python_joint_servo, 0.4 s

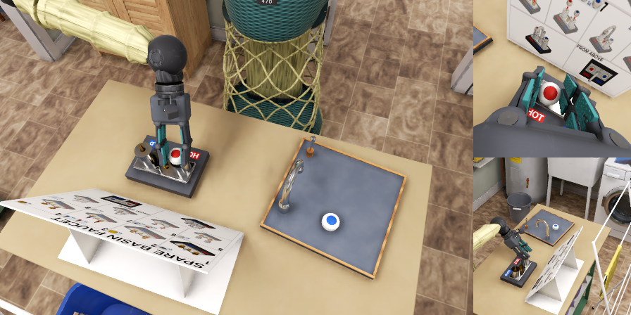R joints 100 52 82 125 57 72 74, 740 -150 121, 64 7 -77, 10 -99 0, 38. Torso joints 603. Camera 1110 116 834, -47 -14 -87, -17 98 -7
arm.servo_j([1.748, 0.912, 1.430, 2.185, 0.996, 1.263, 1.286])
arm.gripper.move(0.038)
torso.move(0.603)

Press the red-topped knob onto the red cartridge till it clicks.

arm.servo_j([1.748, 0.912, 1.431, 2.186, 0.998, 1.263, 1.285])
arm.gripper.move(0.050)
